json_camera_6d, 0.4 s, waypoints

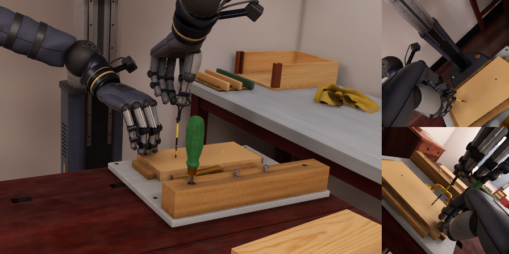R -80 37 1062, 23 97 4, 73 -15 -67, 1, tips 15 39 124, 21 55 125, 4 55 125, -12 56 122, -27 58 110. L -17 -52 1029, -6 95 29, 37 30 -88, 0, tips 12 -40 123, 21 -52 126, 4 -57 125, -13 -53 122, -28 -53 109. Base. Camera 391, 7 -95 -29
{"right": {"position": [-0.080, 0.037, 1.062], "rotation": [0.645, -0.186, 0.741, 0.728, -0.145, -0.670], "gripper": 0.001, "thumb": [0.015, 0.039, 0.124], "index": [0.021, 0.055, 0.125], "middle": [0.004, 0.055, 0.125], "ring": [-0.012, 0.056, 0.122], "little": [-0.027, 0.058, 0.110]}, "left": {"position": [-0.017, -0.052, 1.029], "rotation": [0.927, -0.054, 0.370, 0.369, 0.296, -0.881], "gripper": 0.000, "thumb": [0.012, -0.040, 0.123], "index": [0.021, -0.052, 0.126], "middle": [0.004, -0.057, 0.125], "ring": [-0.013, -0.053, 0.122], "little": [-0.028, -0.053, 0.109]}, "base": [0.000, 0.000, 0.000]}

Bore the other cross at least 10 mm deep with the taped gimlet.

{"right": {"position": [-0.082, 0.044, 1.065], "rotation": [0.646, -0.186, 0.741, 0.729, -0.137, -0.670], "gripper": 0.016, "thumb": [0.015, 0.024, 0.127], "index": [0.021, 0.055, 0.125], "middle": [0.004, 0.055, 0.125], "ring": [-0.012, 0.056, 0.122], "little": [-0.027, 0.058, 0.110]}, "left": {"position": [-0.017, -0.051, 1.029], "rotation": [0.923, -0.057, 0.380, 0.379, 0.296, -0.877], "gripper": 0.028, "thumb": [0.014, -0.026, 0.124], "index": [0.021, -0.070, 0.127], "middle": [0.004, -0.069, 0.125], "ring": [-0.012, -0.066, 0.122], "little": [-0.028, -0.068, 0.109]}, "base": [0.000, 0.000, 0.000]}
